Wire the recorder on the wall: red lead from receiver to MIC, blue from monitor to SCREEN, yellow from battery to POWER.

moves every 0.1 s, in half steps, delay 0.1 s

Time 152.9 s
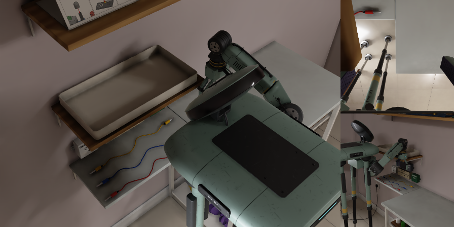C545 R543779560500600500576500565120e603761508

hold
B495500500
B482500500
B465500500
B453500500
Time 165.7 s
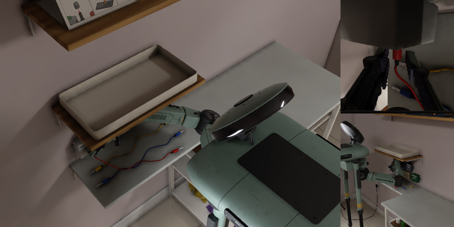C545 R417832526440577476558562553025e538816551

R547476478500504500500e540488502
R576480468498516502500e572496498
R596494465498530504500
R607506479502542502500
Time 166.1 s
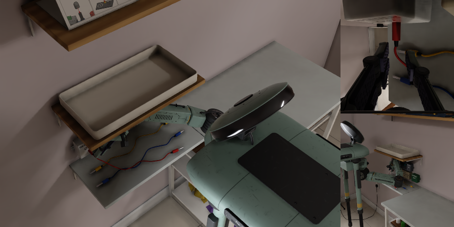C545 R426828522439576479560562550025e546815551

R614510498504550498505
R618512512498548494500e608500469
R619512518491542490500e608502463
R617514522481538485500e598502457
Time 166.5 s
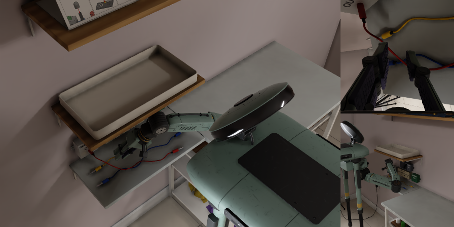C545 R449830520435576500573562529029e569817546

R615516524473538481500e590500454
R599516525473542475500
R581518524477546473500
R565520523485550471500
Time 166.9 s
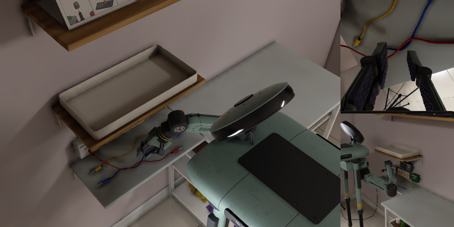C545 R472833525445584505584555498030e587817537

R559522523492550470500
R557522523498550466500
R557524525502550466500e489430515
R555522527504548466500
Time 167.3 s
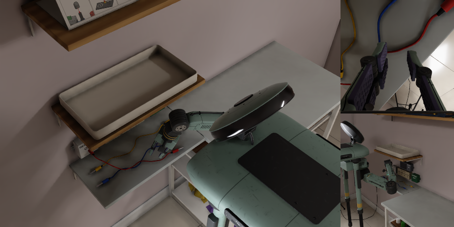C545 R486838530471594516586533460030e589805539

R553520527504550466500
R537514522499550470500e463410518
R519508519493552474500e461390516
R513504519491554478500e453400512
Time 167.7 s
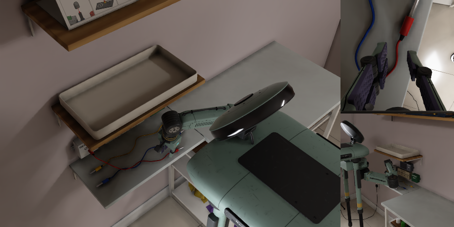C545 R495841534496597522575518436030e585794541

R509502516489550481500e460426506
R513502517489542485500e474440499
R515502515490532492500e490462494
R510500508494518496500e502484496
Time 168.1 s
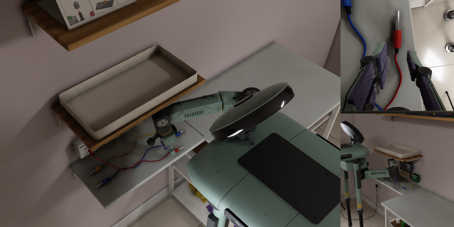C545 R498842539517598511546502411030e577774542

R504500502
R500500500
hold
R500502500500498500500
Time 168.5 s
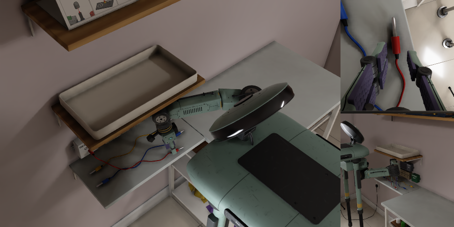C545 R499842539519598508541500409030e577774542

R502508500500490500500
R506514502500482500500
R506522502500486500500
R502526502500494500470
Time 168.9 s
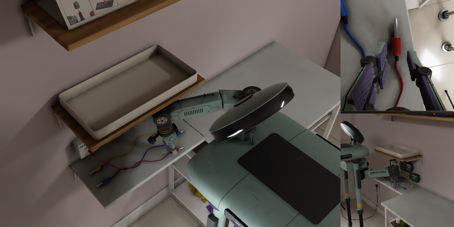C545 R500844540518598510548500413030e578775542

R500520500
R500508500
hold
hold
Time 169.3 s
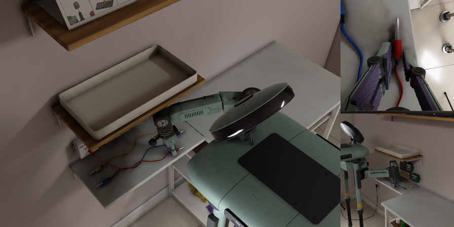C545 R500847540518598510549500413014e578777543

hold
R500500498500498500500
R498484496506488502500
R492468494512478509500
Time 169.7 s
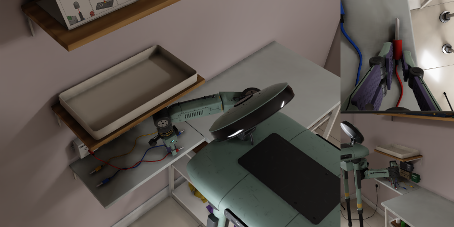C545 R500847540518598511551500414013e578777543

R485468489517464515500
R479480485519454519500
R467488482515446521500
R455488482507442520500e526528493
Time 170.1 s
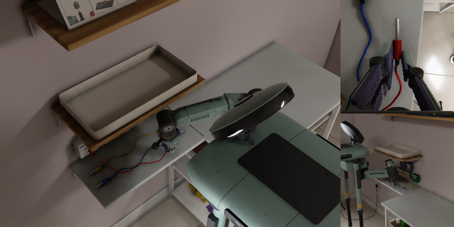C545 R496841537502597526571517432013e582776540

R449488485501442522500e528534491
R447488487499442524500
R446488489499442526500
R442488489499444526500
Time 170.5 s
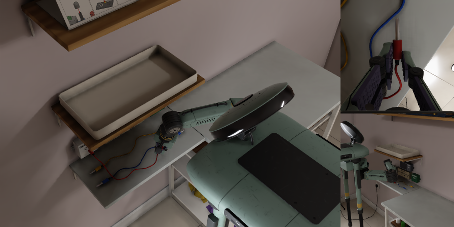C545 R486839534477595522589530466013e588783539

R432486491501442526500e506560502
R424484490505444524500e485550511
R414484490507442524500e473542519
R412484490507442522500e459544524
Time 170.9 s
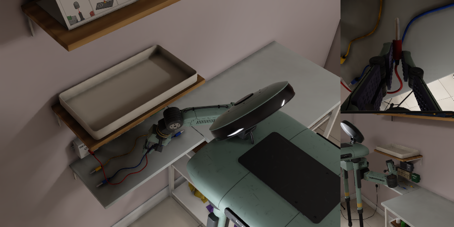C545 R469836532452587508588548508013e587797540

R416482494505442522500e455548524
R426484498503442522500e457552518
R434488507499444518500
R441492515499450512500
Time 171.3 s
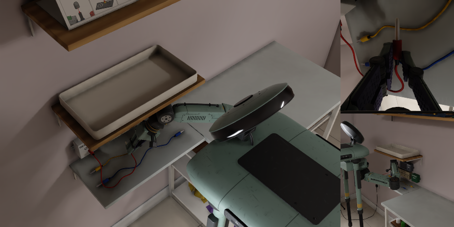C545 R455832531441580489572558539013e580804544

R453498522500468508500
R465498526500484504500
R481498519
hold
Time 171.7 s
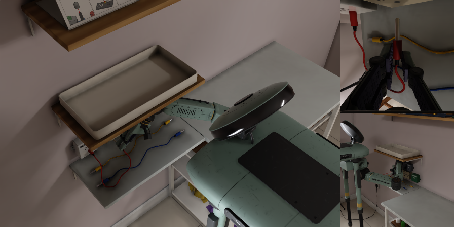C545 R445832536441577476560561552013e568810548

R500500500
hold
R500500500
R496500508
R489500513
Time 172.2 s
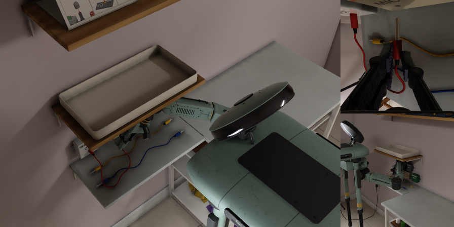C545 R445832536441577477560561552013e568810548

R487500515500500502500
R489500515502500502500
R489500517502498502500e494494504
R485500519504498502500
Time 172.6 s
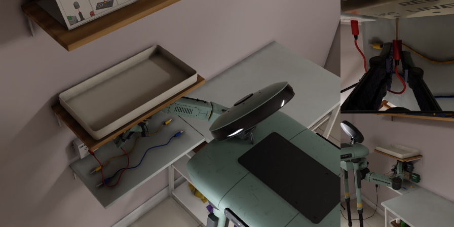C545 R443832539441577477559562552013e566810548

R485500521504500502500
R485500519502502502500
R485500523502504502500
R485502523
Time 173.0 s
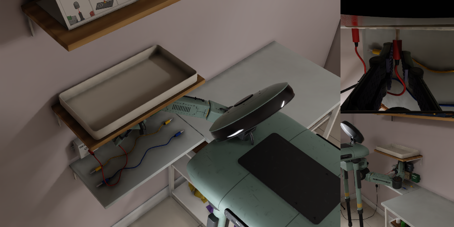C545 R441832542440577477558561554013e564809549

R481502529
R478502533
R483502527502506502500
R487502523
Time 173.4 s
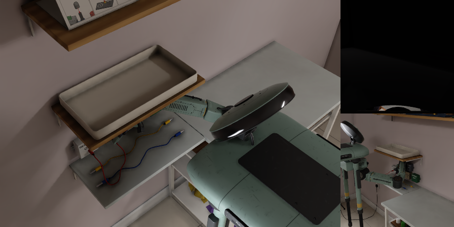C545 R438832545441577476558562554013e561809550

hold
hold
R495502512504504502500
R502500500500502500512
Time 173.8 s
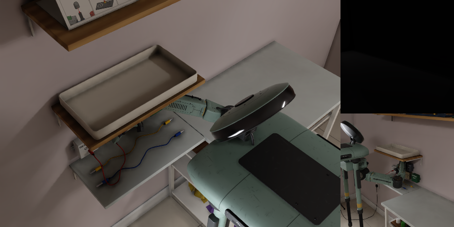C545 R438832545441577476558561553012e561809550

R502500498
hold
hold
R504498496
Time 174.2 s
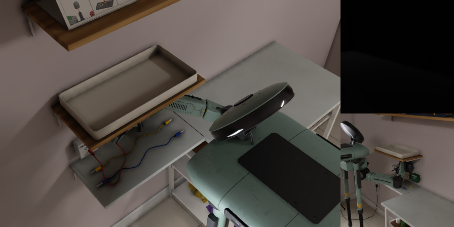C545 R438832545441577476559561553025e561809550

R525486485e524490495
R547476472500498500500e543490490
R562480459498482506500e553512483
R565494445498462508500
